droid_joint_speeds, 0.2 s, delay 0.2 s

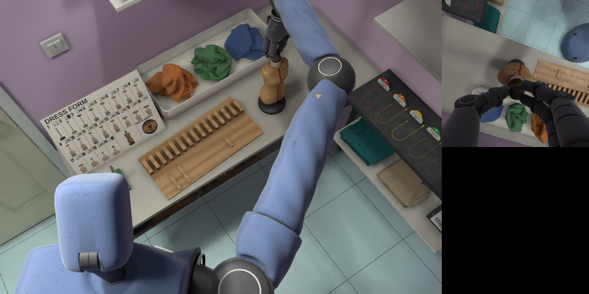R joints 95 20 -103 49 -84 10 -28, 1017 -240 355, 0 -1 -100, -85 53 0, 19, tips 0 -22 177, 15 20 177, -15 20 178. Torso joints 914. Base. Camera -58 -271 1668, 44 12 -89, 16 -99 -5

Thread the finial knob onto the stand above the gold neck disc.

[-0.01, 0.02, 0.02, 0.03, 0.02, -0.02, 1.75, 0.97, 0.000, 0.000, 0.000, 0.000, 0.000, 0.000, 0.000, 0.000, 0.000, 0.007, 0.000, 0.000, 0.00]
